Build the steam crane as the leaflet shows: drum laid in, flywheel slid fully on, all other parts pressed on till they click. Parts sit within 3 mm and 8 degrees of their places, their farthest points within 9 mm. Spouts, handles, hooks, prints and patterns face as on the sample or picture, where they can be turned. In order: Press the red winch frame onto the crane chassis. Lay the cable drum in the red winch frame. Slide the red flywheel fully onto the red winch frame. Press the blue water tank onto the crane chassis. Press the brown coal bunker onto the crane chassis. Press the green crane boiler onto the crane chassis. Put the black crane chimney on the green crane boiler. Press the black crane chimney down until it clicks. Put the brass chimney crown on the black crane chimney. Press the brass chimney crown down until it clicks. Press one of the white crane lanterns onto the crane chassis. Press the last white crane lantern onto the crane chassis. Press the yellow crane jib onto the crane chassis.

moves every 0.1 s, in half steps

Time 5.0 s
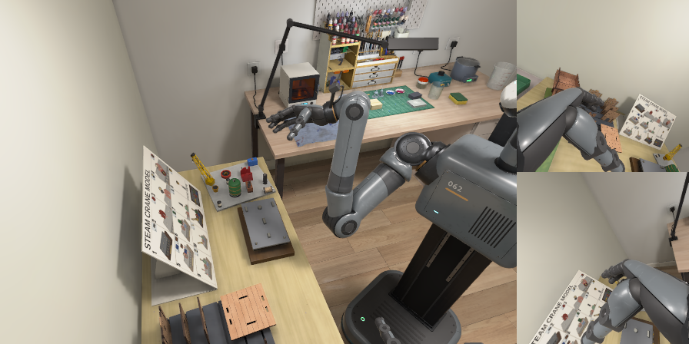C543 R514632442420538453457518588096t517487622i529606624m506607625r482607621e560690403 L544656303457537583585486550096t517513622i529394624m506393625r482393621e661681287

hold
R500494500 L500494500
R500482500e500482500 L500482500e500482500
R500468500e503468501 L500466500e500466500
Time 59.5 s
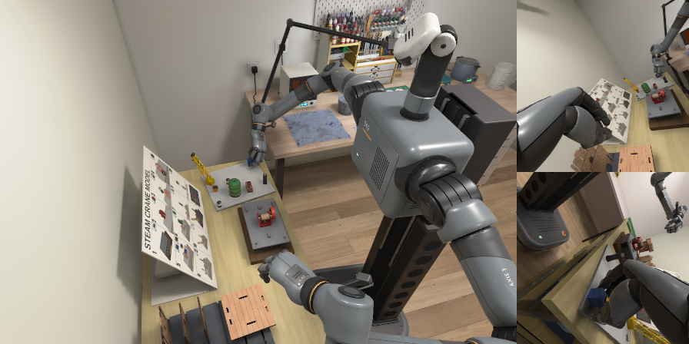C543 R489728520455588485531500405026t517524624i525565625m506568624r487540566e574641546 L509663342475591533564541435004t517464624i524443624m506444625r487443621e618652299

R500500500t500505500i499494500m500496501
Rt500505500i499494500m500496501
Rt500499500i500499499m500495500
Rm500494500
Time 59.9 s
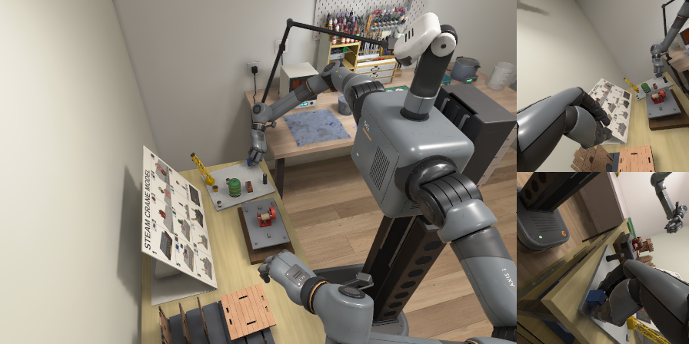C543 R489728520455588485531500405020t517525624i525561626m506563625r487540566e574641546 L510663342475591533564541435004t517464624i524443624m506444625r487443621e618652299

R500498500t501508498i499494498m500497498
R500488500t502520495i499489497m500494497r500500498
R497476497500498500500t503529491i499485496m500491495r500500497
R488456483502492499500t503530489i499484494m500488494r500500497
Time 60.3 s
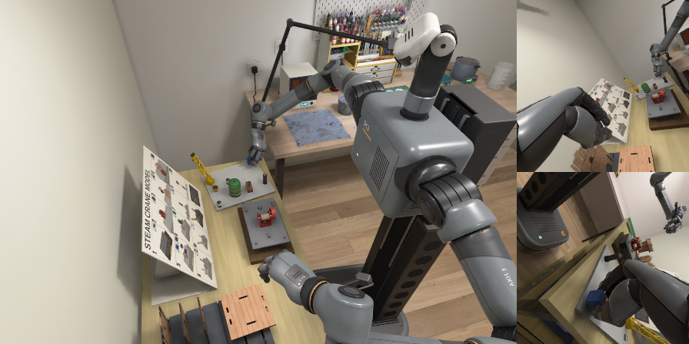C543 R489726520455588485532500405017t517527624i525560625m506562625r487540565e574639546 L509663342475591533564541435004t517464624i524443624m506444625r487443621e618652299

R480440467505482496500t503529490i499483494r500500497
R479436433508464491500r500500497
R482444405509448489500m500488495r500500497
R493456386509440489500
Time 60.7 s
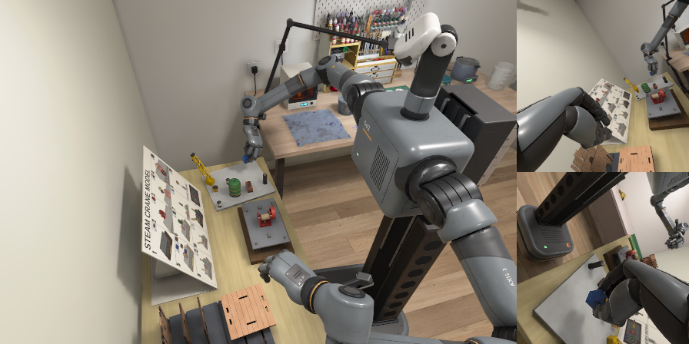C543 R485714506464591480554503416016t516527624i525560625m506561624r487540561e565635545 L510663342475591532564541435004t517464624i524443624m506444625r487443621e618652299

R505468378507438489500r500501497
R517478376505436490500
R524484378501436491500
R533488381497436492500t505529490r500501499
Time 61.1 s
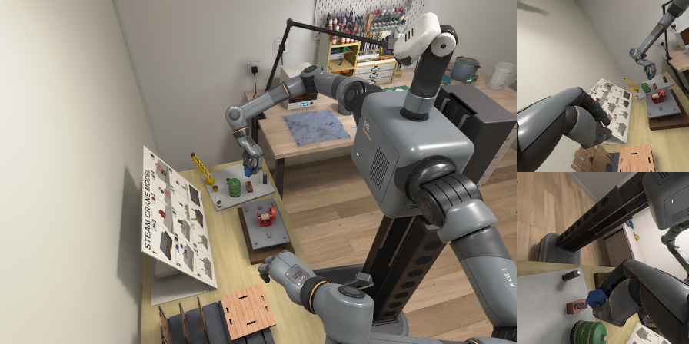C543 R489709480482594471587501450016t516527624i525560625m506562625r487541558e549643538 L510663342475591532564541435004t517464624i524443624m506444625r487443621e618652299

R540492383494436496500
R546498389490436497500
R550502400489438498500i499483493r500501499
R551504421487444498500
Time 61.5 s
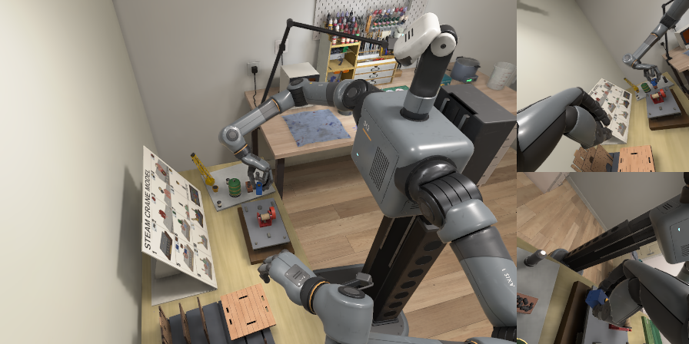C543 R499708456501592461600497496016t516527624i525560625m506561625r487542557e537651527 L509663342475591532564541435004t517464624i524443624m506444625r487443621e618652299

R548506441485452501500
R539508465487464500500
R530510483491478499500
R517510494496488499500
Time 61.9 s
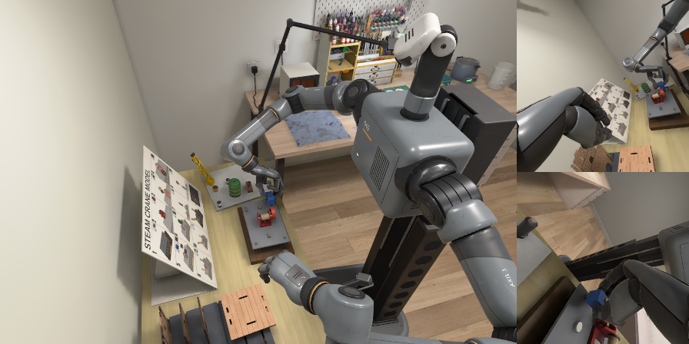C543 R508709447513589455597498523016t516527624i525560625m506561625r486543557e534654522 L510663342475591533564541435004t517464624i524443624m506444625r487443621e618652299

R510510499498494501500
hold
hold
hold
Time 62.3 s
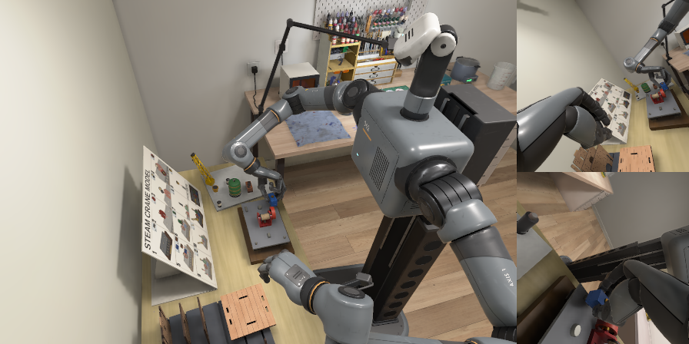C543 R509711447514588455596498526016t516527624i525560625m506561625r486543557e534655522 L509663342475591533564541435004t517464624i524443624m506444625r487443621e618652299

R503502501505506502500
R505506502510510503500
R505506502509508501500
R503506501504504501500
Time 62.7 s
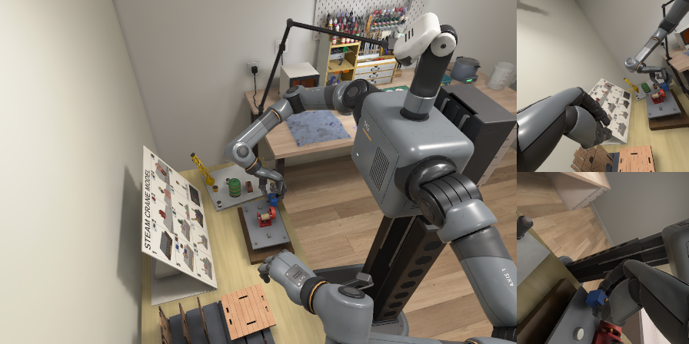C543 R510712447510591459598498521016t516527624i525560625m506561625r486543557e534654523 L509663342475591533564541435004t517464624i524443624m506444625r487443621e618652299

R500508500
R500512500i499482493m500489495
R500514500
R500516500
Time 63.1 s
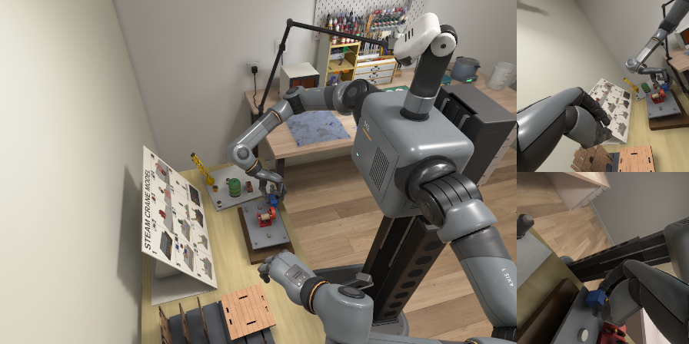C543 R510714447510591459598499521016t516527624i525560625m506561625r486543557e535655523 L509663342475591533564541435004t517464624i524443624m506444625r487443621e618652299

R500518500
R500524500
R500530500
R500536500t504529490i499484494m500488495
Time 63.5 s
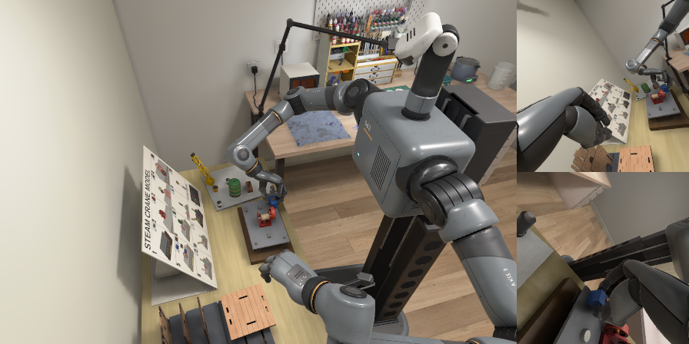C543 R510715447510590458598499521016t515527624i525559625m506561624r486543557e535656522 L510662342475591533564541435004t517464624i524443624m506444625r487443621e618652299

R500536500
R502534499
hold
hold
R502522499504500499500t504522494i499488496m500491497
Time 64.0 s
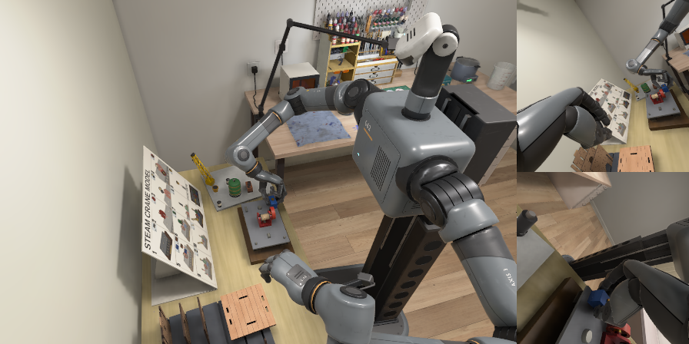C543 R510716447509590458598499520016t514527623i525559625m506561624r486543557e535656523 L510663342475591533564541435004t517464624i524443624m506444625r487443621e618652299

R502512499t501508499i500496499m500497499
R500506500t500499500i500501500m500501500
R500502500m500501500
Rt500499500i500502500m500502500
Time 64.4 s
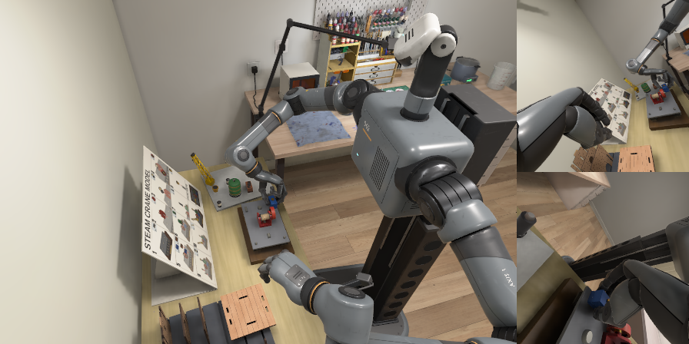C543 R510716447510591459598499520020t514525624i525561625m506562624r486543557e535656523 L509663342475591533564541435004t517464624i524443624m506444625r487443621e618652299

R499498498t500499500i500502500m500502500
Rt501496500i501507500m500506500r500499502
R500494500t502495499i501509499m500507500r500499505
R500486500t502498500r500498506
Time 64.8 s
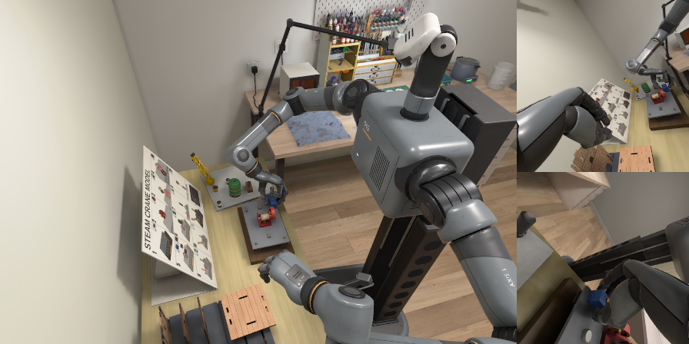C543 R510715447510591460598498521029t515521624i525567625m506568624r487542559e534656522 L510663342475591533564541435004t517464624i524443624m506444625r487443621e618652299

R500474500t502501500r500498506
R498456501i500501500r500499505
R497438499t501502500m500500501
R493418498r500500502
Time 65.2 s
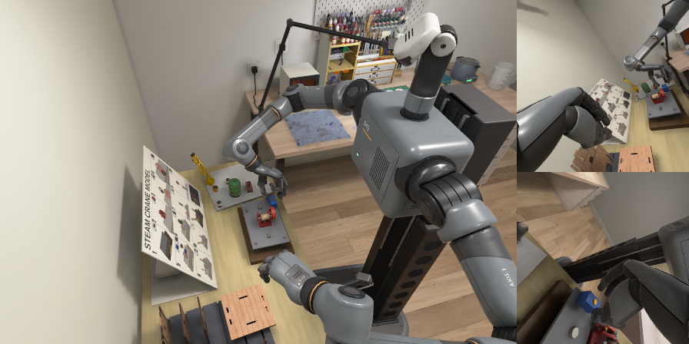C543 R510706447510591460598499520031t517522624i526571624m506570624r487540566e534652524 L509663342475591533564541435004t517464624i524443624m506444625r487443621e618652299

R487404498
R479398501
R473398503e478448499
R465402510e477434500
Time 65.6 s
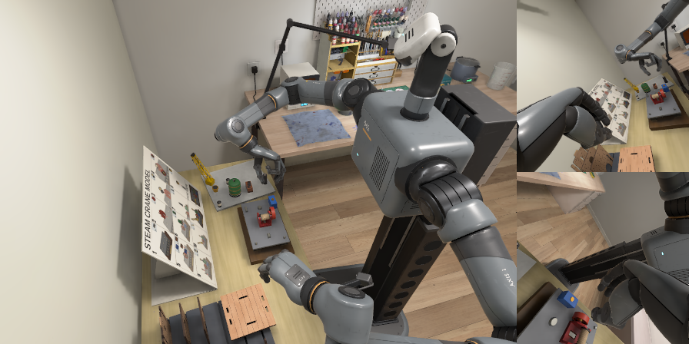C543 R506685447510591460598499520031t517523624i526571624m506570625r487540566e530643524 L509663342475591533564541435004t517464624i524443624m506444625r487443621e618652299

R456408519499502498500e481432500
R447422535499504496500e488432502
R439438551501504496500e492434501
R439468570500504494500e494444502
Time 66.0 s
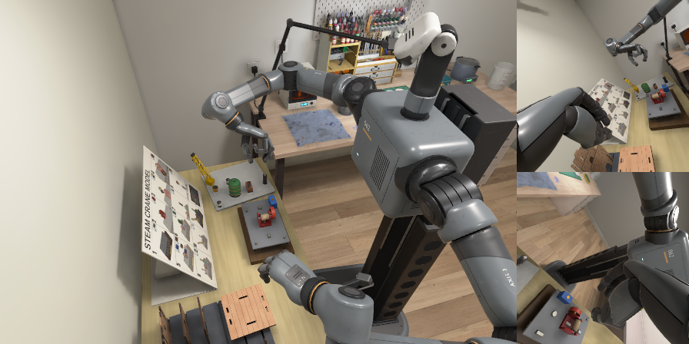C543 R496669453510591459598497519031t517523624i526571624m506570625r487540566e527629524 L510663342475591533564541435004t517464624i524443624m506444625r487443621e618652299

R443498581500506494500e502466506
R454534581500506494500e504492505
R468562574500506494500e504502505
R484584563501504496500e504510505
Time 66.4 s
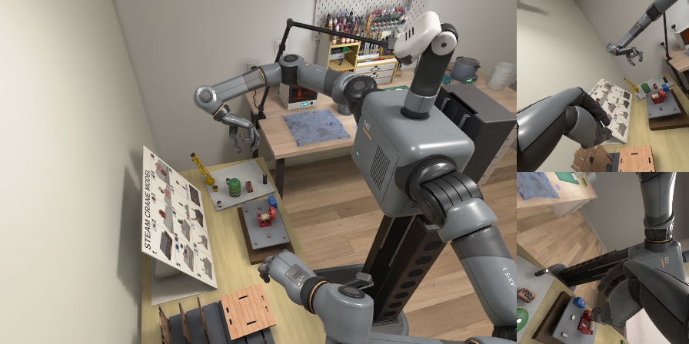C543 R485671469514590458599492515031t517523624i526571624m506570625r487540566e528625525 L509663342475591533564541435004t517464624i524443624m506444625r487443621e618652299

R492592551501504497500
R501598540501502497500
R504602530501502497500
R508606523
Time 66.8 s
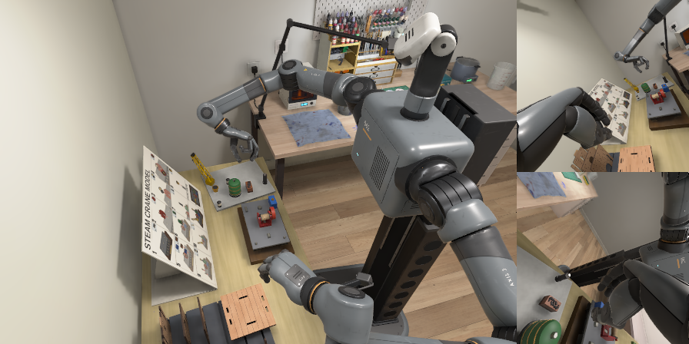C543 R484694480516589458599488512031t517523624i526571624m506570625r487540566e528631525 L510663342475591533564541435004t517464624i524443624m506444625r487443621e618652299

R508604516
R508596510
R504582505
R503562501
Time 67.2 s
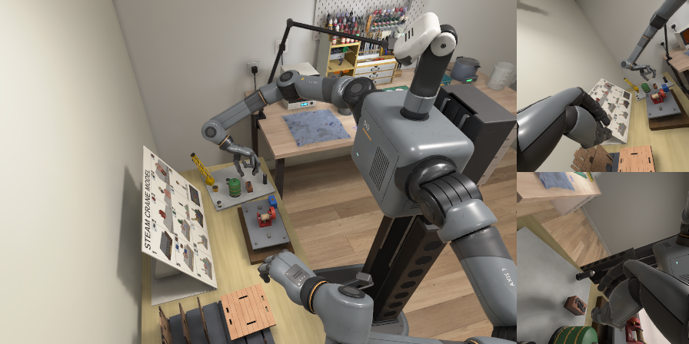C543 R485714483516589458599488512031t517523624i526571624m506570625r487540566e527640522 L509663342475591533564541435004t517464624i524443624m506444625r487443621e618652299

R502542499
R500524500
R500514500
R501508502
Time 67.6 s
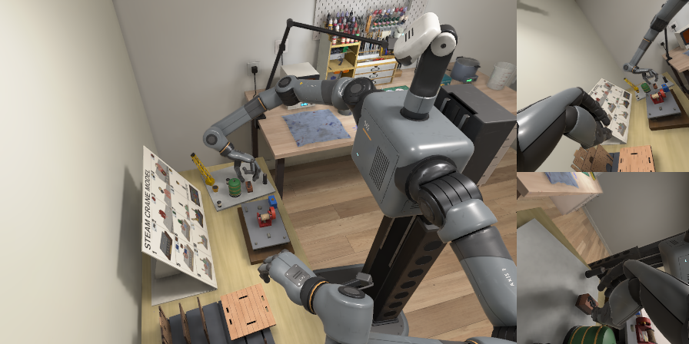C543 R485721483515589458599488512031t517523624i526571624m506570625r487540566e527643520 L509663342475591533564541435004t517464624i524443624m506444625r487443621e618652299

hold
hold
hold
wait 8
R499502498
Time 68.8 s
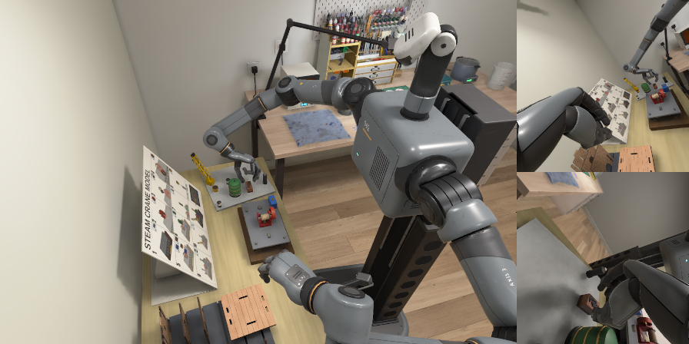C543 R485721483515590458599489512031t517523624i526571624m506570625r487540566e527644521 L509663342475591533564541435004t517464624i524443624m506444625r487443621e618652299

hold
R500502500
R500504500
R502506499
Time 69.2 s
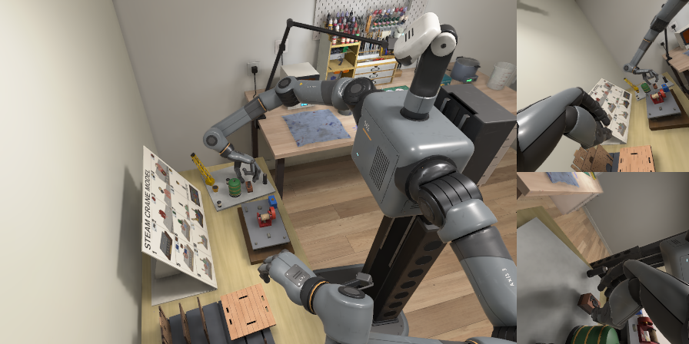C543 R485722483515590458599489512031t517523624i526571624m506570625r487540566e527644520 L509663342475591533564541435004t517464624i524443624m506444625r487443621e618652299

R502506499
R500508500
R500508500
R500510500
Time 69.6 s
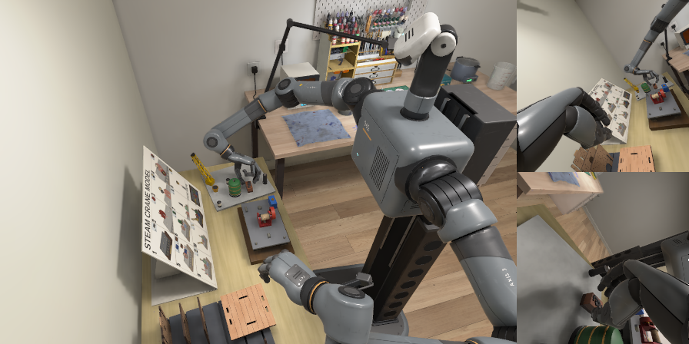C543 R486724483515589458599489512031t517523624i526571624m506570625r487540566e526645520 L509663342475591533564541435004t517464624i524443624m506444625r487443621e618652299

R500510500
R500512500
R500512500
R500512500
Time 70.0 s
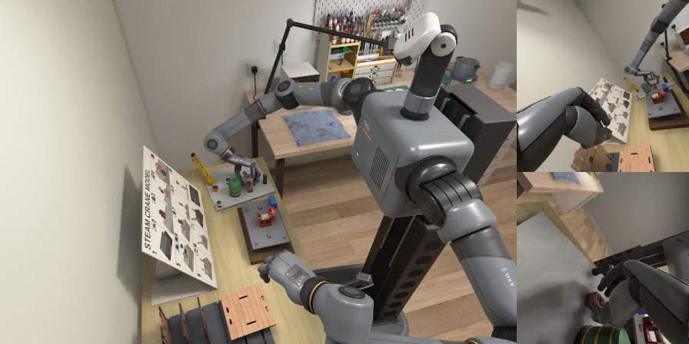C543 R485726483515589458599489512031t517523624i526571624m506570625r487540566e526646519 L509663342475591533564541435004t517464624i524443624m506444625r487443621e618652299

R500510500
R500508500
R501506502
hold
